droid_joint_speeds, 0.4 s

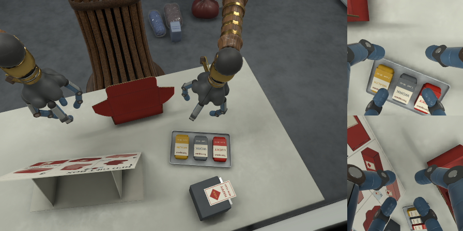R joints 44 36 -68 101 43 -105 -70, 659 -153 259, 3 15 -99, -30 94 13, 49, tips 0 -34 178, 34 0 179, 0 34 179, -34 0 179. L joints 56 47 -82 80 58 -92 -19, 668 320 154, -12 -17 -98, -76 65 -2, 92, tips 0 56 179, 56 0 179, 0 -56 179, -56 0 179. Torso joints 591. Base. Camera 1155 113 992, -48 10 -87, 20 98 0

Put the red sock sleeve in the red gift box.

[0.00, 0.00, 0.00, 0.00, 0.00, 0.00, 0.00, 0.75, 0.000, 0.000, 0.000, 0.000, 0.000, 0.000, 0.000, 0.000, 0.000, 0.000, 0.000, 0.000, -0.05, 0.00, 0.02, -0.09, -0.01, 0.04, -0.05, 0.53, 0.000, 0.000, 0.000, 0.000, 0.000, 0.000, 0.000, 0.000, 0.000, 0.000, 0.000, 0.000, 0.000, 0.000, 0.000, 0.000]
